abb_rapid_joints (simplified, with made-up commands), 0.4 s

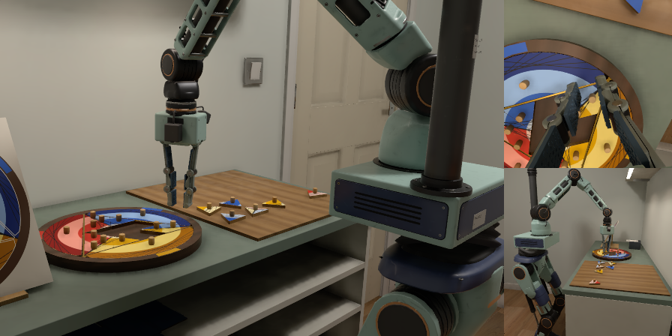R joints -51 42 -36 107 36 42 56, 471 183 82, 0 0 -100, -88 -47 -1, 24. Torso joints 397. Base. Camera -410 918 410, 66 -72 -22, -73 -68 4
MoveAbsJ [-50.6,42.0,-36.2,107.2,36.1,42.4,55.9], v10, fine, tool0;
g_MoveTo 23.5;
Set_torso [397.3];
Set_base [0.0,0.0,0.0];

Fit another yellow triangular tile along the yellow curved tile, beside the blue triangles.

MoveAbsJ [-42.5,39.1,-39.6,114.7,38.7,39.9,53.0], v300, fine, tool0;
Set_base [0.0,0.3,0.0];
